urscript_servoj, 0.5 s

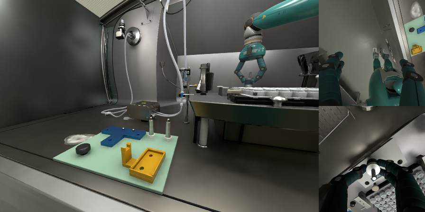R joints 95 117 -88 66 -77 101 -25, 241 -721 1111, -4 -1 -100, -99 11 4, 20, tips 0 -18 144, 12 19 146, -12 18 146. L joints 114 65 -60 94 -62 115 -26, 398 189 1248, 0 0 -100, 0 -100 0, 126, tips 0 75 145, 12 -74 147, -12 -74 147. Torso joints 483. Base. Head -45 12. Camera 174 -66 1092, 69 -69 -21, -71 -71 0
servoj([1.6656, 2.0485, -1.5409, 1.1511, -1.3353, 1.7551, -0.4276]) # right
rq_move(215) # right
set_thumb([0.000, -0.018, 0.144]) # right
set_index([0.012, 0.019, 0.146]) # right
set_middle([-0.012, 0.018, 0.146]) # right
servoj([1.9961, 1.1370, -1.0488, 1.6461, -1.0828, 2.0105, -0.4573]) # left
rq_move(0) # left
set_thumb([0.000, 0.075, 0.145]) # left
set_index([0.012, -0.074, 0.147]) # left
set_middle([-0.012, -0.074, 0.147]) # left
set_torso([0.483])
set_base([0.000, 0.000, 0.0000])
set_head([-0.7850, 0.2077])

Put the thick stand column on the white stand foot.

servoj([1.6936, 2.0361, -1.5714, 1.0853, -1.3019, 1.7769, 0.7015]) # right
rq_move(245) # right
set_thumb([0.000, 0.007, 0.132]) # right
set_index([0.012, -0.004, 0.137]) # right
set_middle([-0.012, -0.004, 0.137]) # right
servoj([1.9997, 1.1397, -1.0464, 1.6487, -1.0808, 2.0122, -0.4549]) # left
set_base([0.000, 0.000, -0.0002])
